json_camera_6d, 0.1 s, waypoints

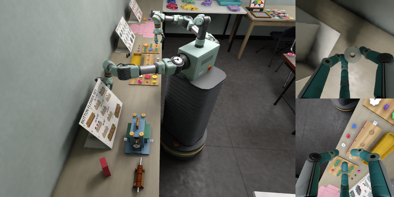R 109 -573 1755, 9 70 71, -99 -1 14, 35, tips 0 -26 146, 23 13 146, -22 13 147. L -348 -50 1465, -19 87 46, -83 -39 40, 22, tips 0 49 147, 4 -2 146, -2 -2 146. Base. Camera 1056, 0 -71 -70
{"right": {"position": [0.109, -0.573, 1.755], "rotation": [-0.109, 0.716, -0.690, -0.990, -0.012, 0.144], "gripper": 0.035, "thumb": [0.000, -0.026, 0.146], "index": [0.023, 0.013, 0.146], "middle": [-0.022, 0.013, 0.147]}, "left": {"position": [-0.348, -0.050, 1.465], "rotation": [-0.525, 0.308, -0.794, -0.830, -0.393, 0.396], "gripper": 0.022, "thumb": [0.000, 0.049, 0.147], "index": [0.004, -0.002, 0.146], "middle": [-0.002, -0.002, 0.146]}, "base": [0.000, 0.000, 0.000]}

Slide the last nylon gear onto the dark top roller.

{"right": {"position": [0.109, -0.573, 1.754], "rotation": [-0.105, 0.717, -0.690, -0.990, -0.008, 0.142], "gripper": 0.035, "thumb": [0.000, -0.026, 0.147], "index": [0.023, 0.013, 0.146], "middle": [-0.023, 0.014, 0.146]}, "left": {"position": [-0.308, -0.122, 1.436], "rotation": [-0.539, 0.363, -0.760, -0.828, -0.394, 0.399], "gripper": 0.029, "thumb": [0.000, 0.033, 0.145], "index": [-0.015, 0.009, 0.132], "middle": [0.016, 0.009, 0.132]}, "base": [0.000, 0.000, 0.000]}
